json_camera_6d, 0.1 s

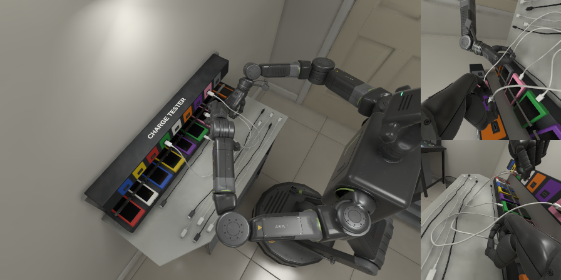R 122 -110 1185, 6 69 72, -77 49 -40, 0, tips 18 39 105, 20 53 108, 7 45 62, -10 42 56, -22 41 51. L -7 -98 1021, -58 -1 81, -56 73 -39, 5, tips 17 -33 106, 18 -60 108, 7 -45 63, -10 -43 55, -22 -42 50. Base. Camera 1049, -1 -48 -88
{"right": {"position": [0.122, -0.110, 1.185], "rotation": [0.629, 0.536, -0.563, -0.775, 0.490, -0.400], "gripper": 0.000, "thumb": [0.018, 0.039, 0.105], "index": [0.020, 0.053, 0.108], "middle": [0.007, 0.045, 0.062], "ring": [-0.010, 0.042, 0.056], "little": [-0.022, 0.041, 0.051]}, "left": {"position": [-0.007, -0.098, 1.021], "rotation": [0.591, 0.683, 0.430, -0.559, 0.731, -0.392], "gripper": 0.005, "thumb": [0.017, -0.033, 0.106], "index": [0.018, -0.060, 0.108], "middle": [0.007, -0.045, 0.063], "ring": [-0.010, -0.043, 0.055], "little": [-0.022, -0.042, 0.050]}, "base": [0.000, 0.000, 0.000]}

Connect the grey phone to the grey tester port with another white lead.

{"right": {"position": [0.116, -0.114, 1.189], "rotation": [0.683, 0.519, -0.513, -0.729, 0.518, -0.447], "gripper": 0.000, "thumb": [0.019, 0.049, 0.100], "index": [0.021, 0.044, 0.101], "middle": [0.007, 0.045, 0.062], "ring": [-0.010, 0.041, 0.057], "little": [-0.021, 0.041, 0.051]}, "left": {"position": [-0.008, -0.098, 1.021], "rotation": [0.591, 0.682, 0.430, -0.559, 0.731, -0.392], "gripper": 0.000, "thumb": [0.017, -0.038, 0.104], "index": [0.019, -0.055, 0.105], "middle": [0.007, -0.045, 0.063], "ring": [-0.011, -0.043, 0.056], "little": [-0.022, -0.042, 0.050]}, "base": [0.000, 0.000, 0.000]}
